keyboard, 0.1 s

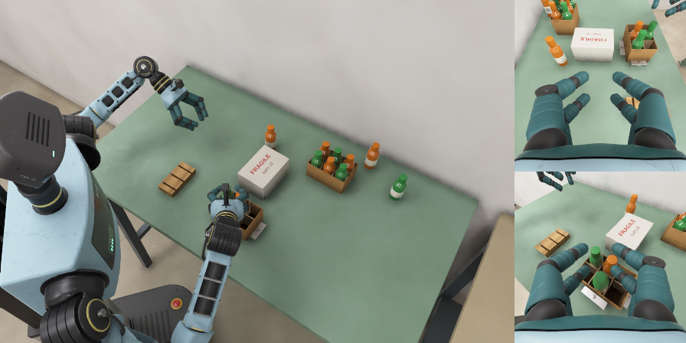R -95 975 622, -2 50 87, 100 0 2, 31, tips 19 -24 131, 19 23 131, -19 24 131, -19 -23 131. L -207 975 903, 67 57 -46, -57 0 -82, 31, tips 19 24 131, 19 -23 131, -19 -24 131, -19 24 131. Base. Camera 1141, -1 81 58, 100 2 0

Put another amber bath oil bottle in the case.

R> w1 L> w1 B 1 -3 0.4
